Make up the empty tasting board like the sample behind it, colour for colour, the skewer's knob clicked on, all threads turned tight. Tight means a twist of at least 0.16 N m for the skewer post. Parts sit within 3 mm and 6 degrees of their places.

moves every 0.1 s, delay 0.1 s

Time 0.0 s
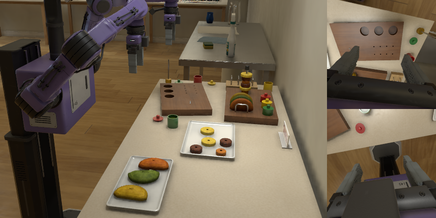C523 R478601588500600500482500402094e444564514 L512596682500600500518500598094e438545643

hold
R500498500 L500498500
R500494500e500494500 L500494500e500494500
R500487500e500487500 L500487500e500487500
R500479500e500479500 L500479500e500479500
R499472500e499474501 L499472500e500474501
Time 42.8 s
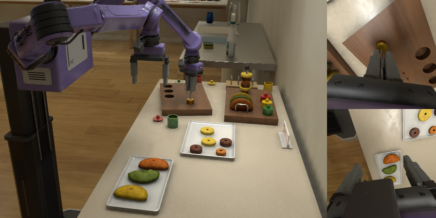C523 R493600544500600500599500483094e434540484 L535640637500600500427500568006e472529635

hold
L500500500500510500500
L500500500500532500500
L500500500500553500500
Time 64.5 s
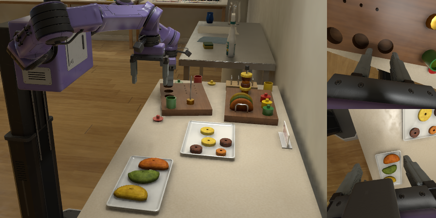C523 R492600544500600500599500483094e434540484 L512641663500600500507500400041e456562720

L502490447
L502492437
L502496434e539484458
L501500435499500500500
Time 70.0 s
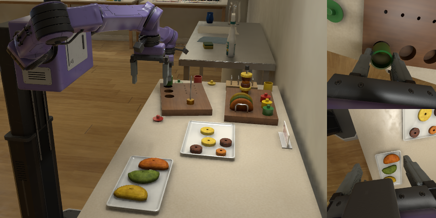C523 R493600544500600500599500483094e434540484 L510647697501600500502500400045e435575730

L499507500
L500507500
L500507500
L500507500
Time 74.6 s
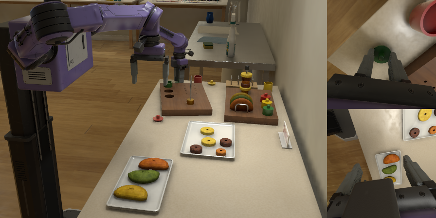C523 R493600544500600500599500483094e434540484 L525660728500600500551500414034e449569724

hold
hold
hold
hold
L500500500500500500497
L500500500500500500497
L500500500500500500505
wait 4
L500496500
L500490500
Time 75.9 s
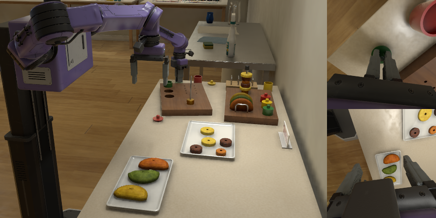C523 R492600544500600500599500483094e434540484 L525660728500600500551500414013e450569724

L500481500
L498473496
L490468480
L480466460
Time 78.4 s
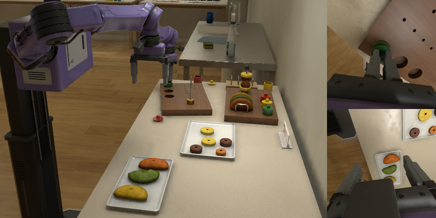C523 R493600544500600500599500483094e434540484 L510646697500600500551500414013e435575730

L500508500
L500506500
hold
hold
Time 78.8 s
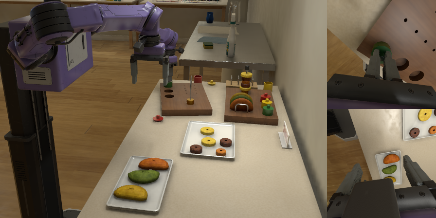C523 R493600544500600500599500483094e434540484 L510648697500600500551500414013e435575730

hold
L499501500500500500515
hold
hold
hold
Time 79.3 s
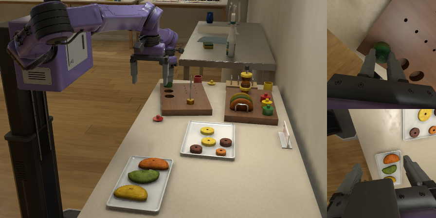C523 R493600544500600500599500483094e434540484 L510648697500600500551500414028e435575730

L500499500
L500495500
L500488500
L500476500
L500464500
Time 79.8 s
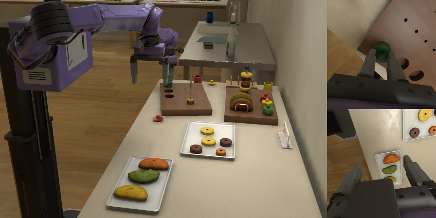C523 R493600544500600500599500483094e434540484 L510647697500600500551500414028e435575730

L500450500
L500440500
L500434500
L500434499
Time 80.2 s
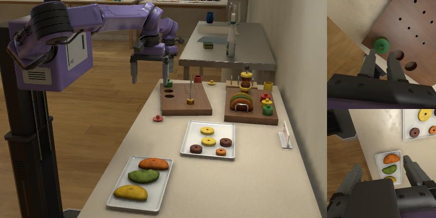C523 R493600544500600500599500483094e434540484 L510636697500600500551500414028e433576730

L500445500
L500459500
L500477500
L500489500
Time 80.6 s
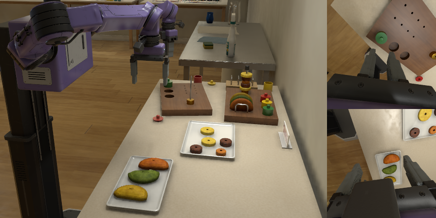C523 R492600544500600500599500483094e434540484 L510615697501600500551500414028e434574730

hold
hold
hold
hold
B501500504
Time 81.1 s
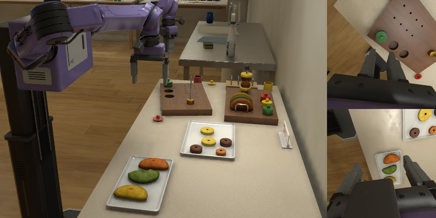C523 R493600544500600500599500483094e434540484 L510612697500600500551500414028e435573730

B503500510
B506500519
B508500527
L500501501 B510500535
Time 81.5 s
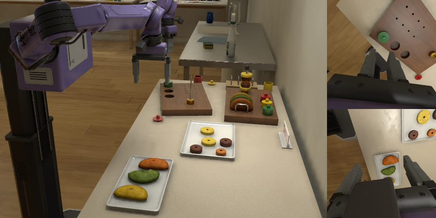C523 R495600546500600500599500485094e438540485 L509612699500600500553500415028e433573731

R501500501 B512500542
L499500501 B515501549
R500500501 B517501556
L500500501 B518501561
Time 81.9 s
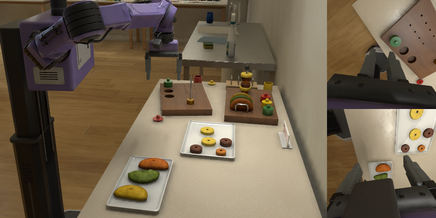C523 R506600559500600500600500497094e456540491 L501612712500600500563500422028e422573734

B520501565
R500500501 B522501571
B523502576
B523502580
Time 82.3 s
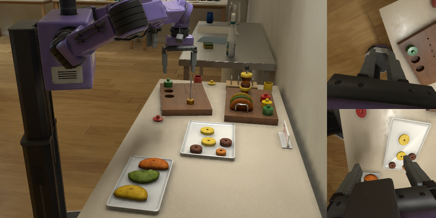C523 R520600581500600500599500516094e484540505 L487612731500600500576500435028e405573737

L499500501 B524502582
B526502583
B526502586
R500500501 B526502587
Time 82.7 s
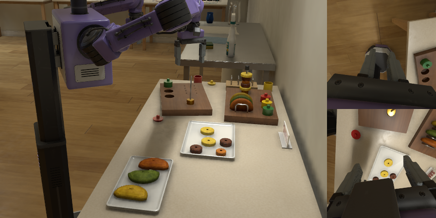C523 R531600612500600500592500539094e514540530 L463612749500600500590500455028e382573736

B526502587
B526502586
B526502585
B525502583
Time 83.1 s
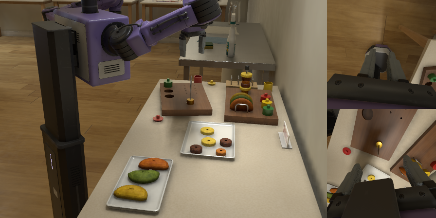C523 R535600642500600500581500558094e540540563 L438612761500600500597500476028e359573729

B524502580
B523502577
B522502572
R500499499 B521502567
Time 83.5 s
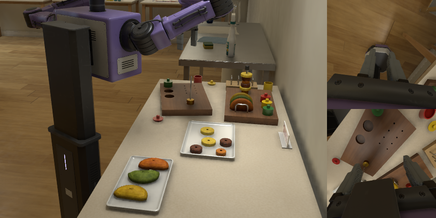C523 R531600679500600500563500578094e555540599 L406612768500600500600500503028e340573718

B519502562
L501500500 B517502556
B515501550
B513501543
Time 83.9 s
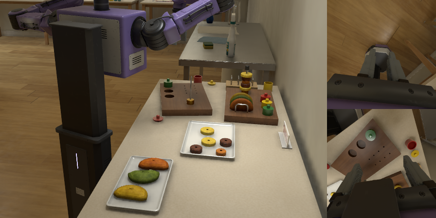C523 R522600704500600500547500588094e560540629 L382612768500600500598500522028e327573706

B511501537
R501500499 B509501530
B507501522
L501499499 B504501514
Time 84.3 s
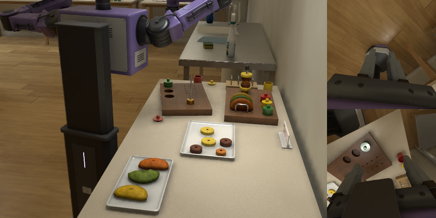C523 R514600717500600500537500593094e561540647 L369612765500600500595500532028e321573698

R501500498 L502499500
hold
hold
hold
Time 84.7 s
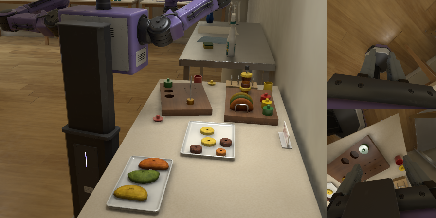C523 R513600720500600500535500594094e561540651 L366612765500600500594500535028e320573697

hold
R508502500500503500500 B500500500
R518503499500507500500
R537507497500515500500
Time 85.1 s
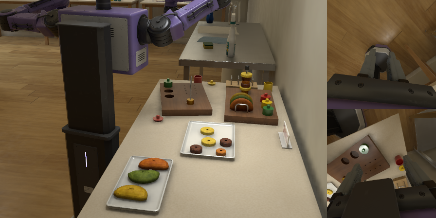C523 R513600719500600500535500594094e561540650 L366612765500600500594500535028e320573697

R552510495500521500460
R565515494500526500460e518517470
R571518494500528500460e517520470
R573520494500529500468e516523472
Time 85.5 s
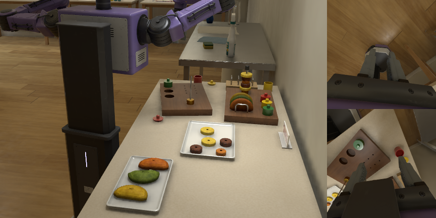C523 R527603718500600500553500585058e565543643 L366612765500600500594500535028e320573697

R573522494500529499500
R573524494500529499500
R572527494499529499500
R572529494499529500500
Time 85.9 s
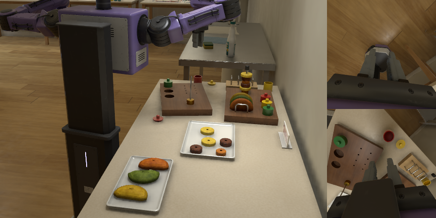C523 R551610716500600501578500563026e570550634 L366612765500600500594500535028e320573697

R571531495500528499500
R570532495500528499500e504515496
R569534495500528499500e503515500
R569535495500528499500e502514505
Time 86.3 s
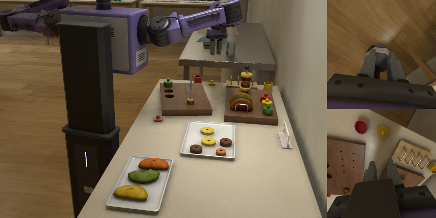C523 R574620715499600500594501535026e572554631 L366612765500600500594500535028e320573697

R567537495500527499500e501513511
R565537495500526499500e500513516
R560536496500524499500e499515521
R549529497501519499500e499514519
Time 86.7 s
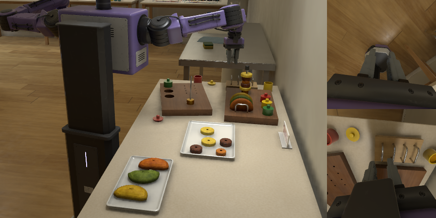C523 R596631713499600499600501505026e572559634 L366612765500600500594500535028e320573697

R535521498501514499500e498509515
R520512499501508499500e499505510
hold
hold
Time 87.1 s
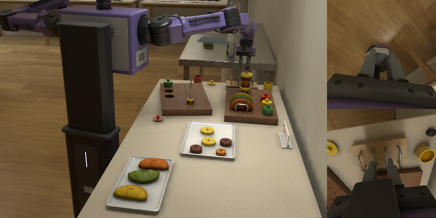C523 R609640711500600500599500487026e572562640 L366612765500600500594500535028e320573697

hold
R500500501
hold
R501501501
R502503500
R503507500500501500500
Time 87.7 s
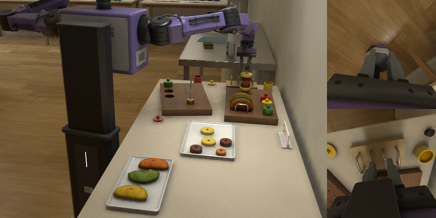C523 R610640712500600500599500486026e572563640 L366612765500600500594500535028e320573697

R504513499
R505518499500501500500
R504522499500501500500
R503522500
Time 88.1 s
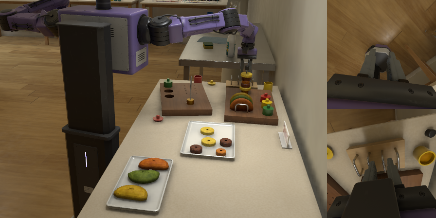C523 R611643711500600500599500485026e572564642 L366612765500600500594500535028e320573697

R501518500
R501512500
hold
R500502499
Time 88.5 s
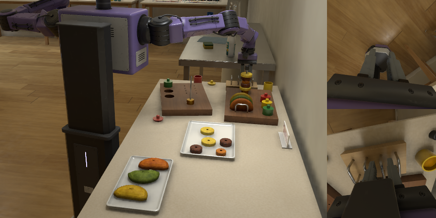C523 R612649711500600500599500484026e571566644 L366612765500600500594500535028e320573697

hold
R500500499500500500474
R500500500
hold
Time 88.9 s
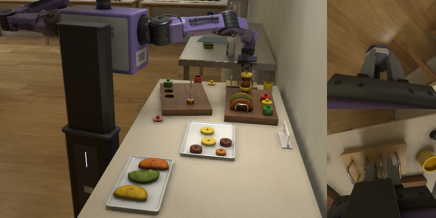C523 R612650711500600500599500484009e571566644 L366612765500600500594500535028e320573697

hold
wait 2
R500492500
R500483500
R500466500
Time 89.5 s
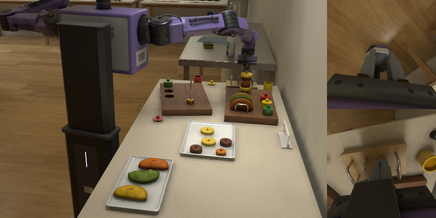C523 R612650711500600500599500484005e571566644 L366612765500600500594500535028e320573697

R497453499500499500500e502485486
R484446496500490500500
R468448491500480500500
R452460487500469500500
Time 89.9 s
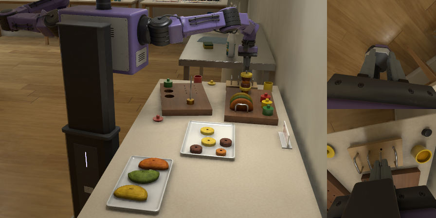C523 R611637711500600500599500486005e572562639 L366612765500600500594500535028e320573697

R441475484500462500500
R434492482499457501500
R430504481499455501500
R428511481499454501500
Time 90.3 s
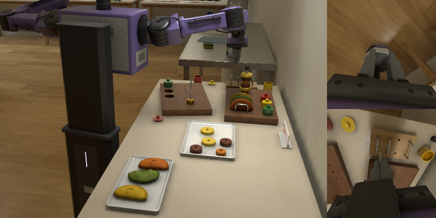C523 R594627707501600501597499524005e573560626 L366612765500600500594500535028e320573697

R428514481499454501500
R427516480499453501500
R427516480500453501500
R427517480500453501500
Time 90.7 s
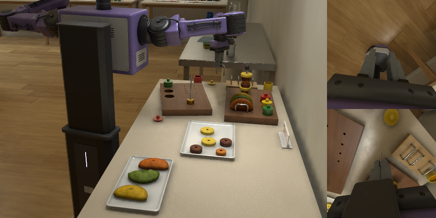C523 R571631701501600500573500568005e574563618 L366612765500600500594500535028e320573697

R428517481500454501500e501507497
R430517481500455500500e501506504
R434517483500458500500e501502511
R446515486500466500500
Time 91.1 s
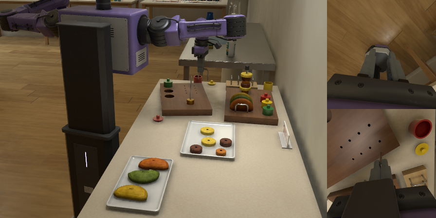C523 R548636695501600500530500596005e574565617 L366612765500600500594500535028e320573697

R461511489500475501500
R478507493500485501500
hold
hold
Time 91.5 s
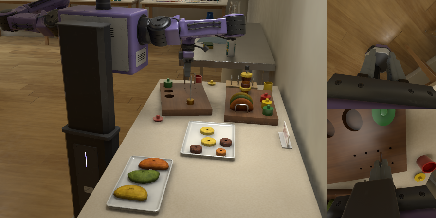C523 R534640691501600500497500600005e574565620 L366612765500600500594500535028e320573697

R499500500
hold
hold
R502500499499501500500
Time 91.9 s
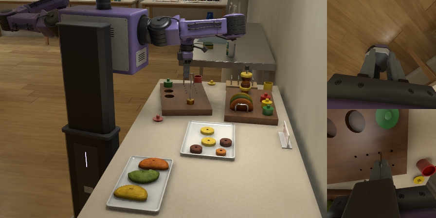C523 R533641691500600500495500600005e574565620 L366612765500600500594500535028e320573697

R504501497
R505502496499502501500
R505502496
R504501497
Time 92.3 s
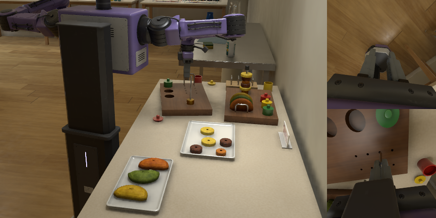C523 R533641690500600500496500600005e574565620 L366612765500600500594500535028e320573697

hold
hold
hold
R500500500
R500502500
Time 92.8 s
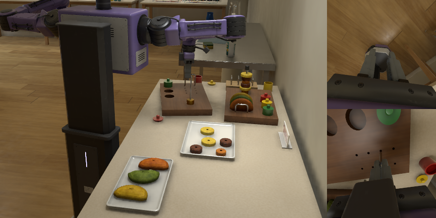C523 R534641690499600499497501600005e574566618 L366612765500600500594500535028e320573697

R500504500
R500506500
R500507500
R500507500
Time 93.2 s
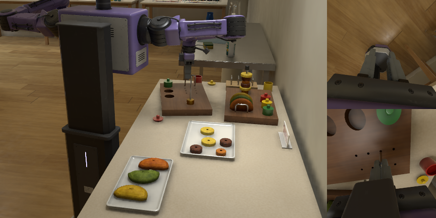C523 R535643690499600499497501600005e574566619 L366612765500600500594500535028e320573697

R500507500
R500507500
R500507500
R500507500
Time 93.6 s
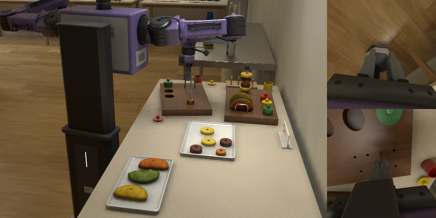C523 R535645690499600499497501600005e574566619 L366612765500600500594500535028e320573697

R500507500
R500507500
R500507500
R500507499
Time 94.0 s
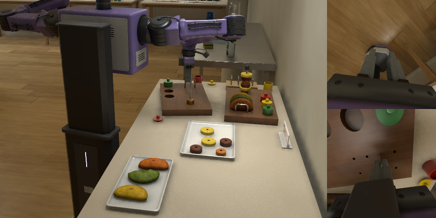C523 R535647690499600499497501600005e574567620 L366612765500600500594500535028e320573697

R500507499
R500507499
R500507500
hold
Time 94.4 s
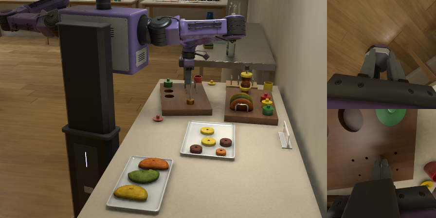C523 R535650689499600499497501600005e574567621 L366612765500600500594500535028e320573697

hold
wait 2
R501500500
hold
hold
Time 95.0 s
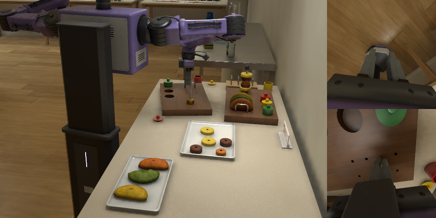C523 R534650689500600499497501600005e574567621 L366612765500600500594500535028e320573697

hold
R500500500500500500517
hold
hold
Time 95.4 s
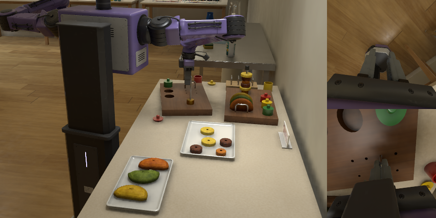C523 R535650689499600499497501600013e574567621 L366612765500600500594500535028e320573697

hold
hold
R500497500
R500492500
